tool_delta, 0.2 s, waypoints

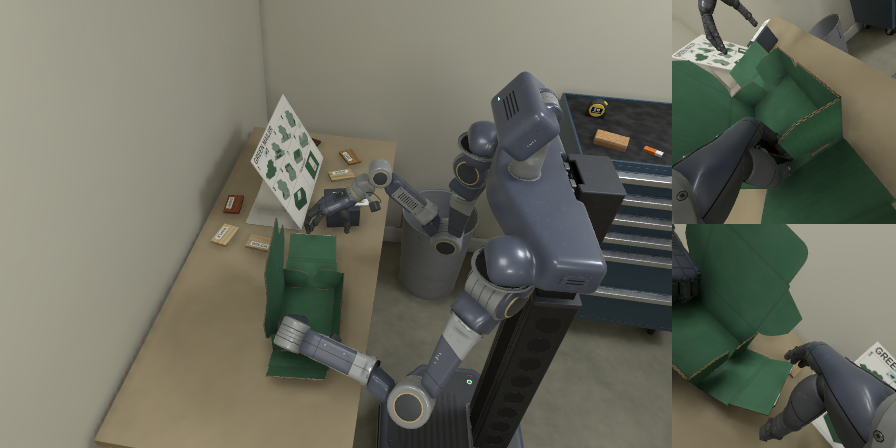R 0 1100 1173, -17 98 -3, -97 -17 -16, 96, tips 15 -12 123, 21 106 124, 4 106 125, -13 107 122, -28 104 102. L -77 1223 850, -11 99 2, -6 1 -100, 0, tips 16 -39 124, 21 -53 125, 5 -51 125, -13 -49 121, -27 -50 109. Base. Camera 1241, 1 68 74, 100 -2 0

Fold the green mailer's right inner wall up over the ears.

R452488514500501494500t500499501i500500500m500500500r500500499l500500500 L500502509499500500500t500485494i499507497m500503499r500501500l500500500 B500500500
